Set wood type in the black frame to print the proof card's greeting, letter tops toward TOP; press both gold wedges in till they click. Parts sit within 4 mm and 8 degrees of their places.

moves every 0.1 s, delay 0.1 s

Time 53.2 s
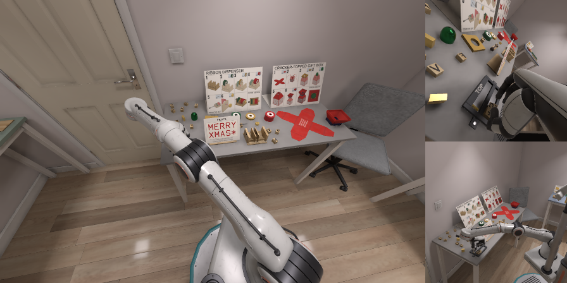C550 R450666376505598481598499522012t524542655i525590657m509561605r486558593l470555585e489589303

R506516493
R503513497
R502507498500501500500
hold
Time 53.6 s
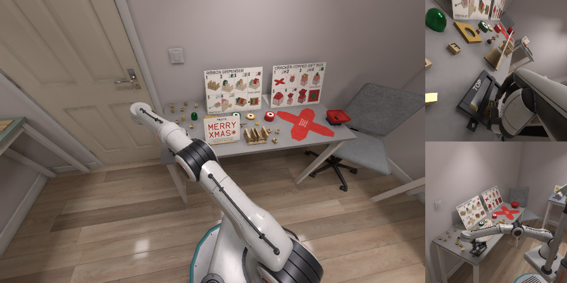C550 R453672373506597478599498516012t524542655i524590657m509561605r486557594l470555585e489591304

hold
Rt500503500i500497500
Rt500508500i501491500
Rt500501499i500499499
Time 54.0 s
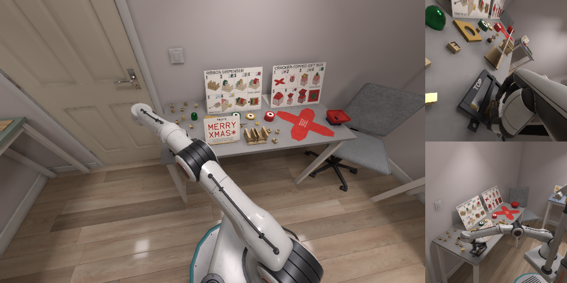C550 R453673373505597478599498515010t524544655i525589657m509561605r486557594l470555585e489591305

R502499499t501503498i501497498m500501498r500500498l501500499
Rt501505497i501495497m500500495r500500496l501500496
Rt501508498i501492498r500500496l501501496
Rm500500495r500500496l501501496
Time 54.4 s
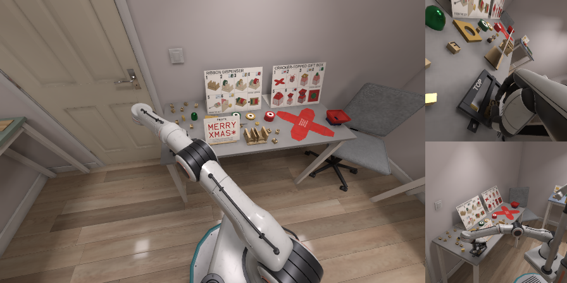C550 R453673373505597478599498516005t525548654i525585656m509562602r486557591l470555582e489591305

Rm500500495r500500496l501501496
Rt500508497r500501496
Ri501494497m500500496r500501496l500501497
Rm500500496r500501496l500501497
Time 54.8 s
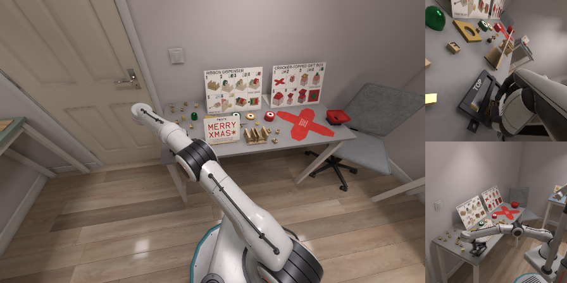C550 R453673373505597478599498516004t524547655i525585656m509562596r486557586l470557578e489591305

hold
Rm500500496r500501496l500501497
R502498499
R503497499m500501497l500501498
